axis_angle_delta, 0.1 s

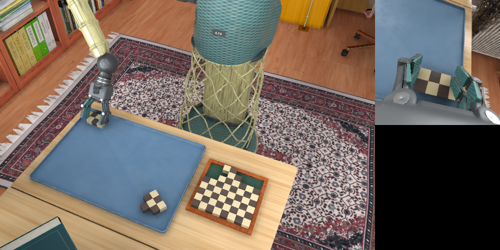R 694 -363 48, 64 -4 -76, -5 -100 1, 76. Camera 1443 337 1057, -63 -24 -74, -37 93 2

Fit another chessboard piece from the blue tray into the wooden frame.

position: 0.0 0.0 0.1; gripper: 6.6
